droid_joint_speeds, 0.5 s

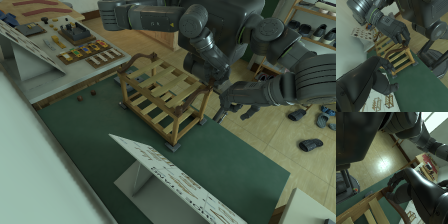R joints 96 2 -80 111 102 -63 -12, 213 161 246, 0 0 -100, -50 86 0, 17, tips 15 30 125, 24 62 126, 6 62 125, -10 43 56, -22 42 51. L joints 58 77 -31 113 125 -96 -48, 318 307 273, -9 0 -100, 2 100 0, 36, tips 15 -21 124, 24 -72 126, 7 -72 125, -10 -40 66, -21 -39 60. Torso joints 260. Base. Camera 712 376 635, -51 -42 -75, -69 72 7

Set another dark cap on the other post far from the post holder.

[-0.02, 0.00, -0.02, 0.00, -0.02, 0.01, -0.01, 0.98, 0.000, 0.000, 0.000, 0.000, 0.000, 0.000, 0.000, 0.000, 0.000, 0.000, 0.000, 0.000, 0.000, 0.000, 0.000, 0.00, 0.00, 0.00, 0.00, 0.00, 0.00, 0.00, 0.63, 0.000, 0.000, 0.000, 0.000, 0.000, 0.000, 0.000, 0.000, 0.000, 0.000, 0.000, 0.000, 0.000, 0.000, 0.000, 0.000, 0.000, 0.000, 0.000]
